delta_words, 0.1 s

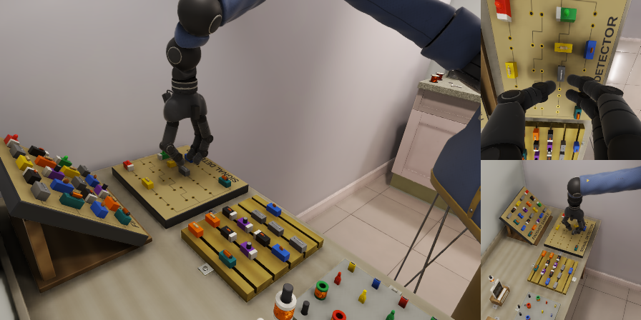R -114 398 742, 1 100 1, 73 -1 68, 18, tips 0 -20 176, 15 20 178, -15 20 178. Base. Camera 1261, 3 47 88, 100 -7 0

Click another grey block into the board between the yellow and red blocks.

R right 32 up 1 near 31 tipaway 0 open 3t500499500i500501500m500500500 B500500500
